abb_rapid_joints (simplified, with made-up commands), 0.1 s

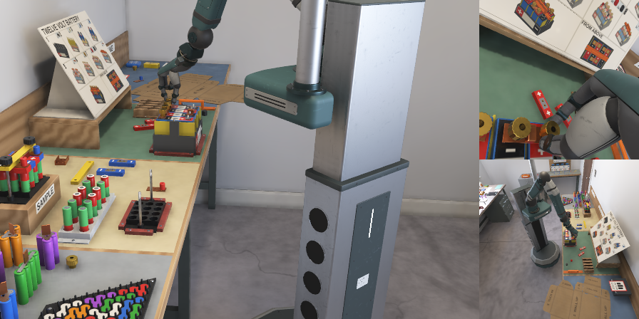R joints -14 37 121 -15 0, 555 142 953, 0 -1 -100, 97 25 0, 8, tips 15 30 125, 16 60 126, 7 45 70. Torso joints 746. Base. Camera -884 1055 1431, 71 -60 -37, -63 -77 4
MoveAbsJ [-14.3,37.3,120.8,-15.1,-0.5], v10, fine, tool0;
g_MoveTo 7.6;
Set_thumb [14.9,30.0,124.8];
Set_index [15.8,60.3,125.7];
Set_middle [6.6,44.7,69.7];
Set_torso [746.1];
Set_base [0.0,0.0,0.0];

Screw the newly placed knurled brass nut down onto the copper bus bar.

MoveAbsJ [-14.3,37.3,120.8,-15.0,-0.5], v10, fine, tool0;
g_MoveTo 13.1;
Set_thumb [16.9,24.9,124.8];
Set_index [14.8,65.3,125.7];
Set_middle [6.6,44.7,68.9];
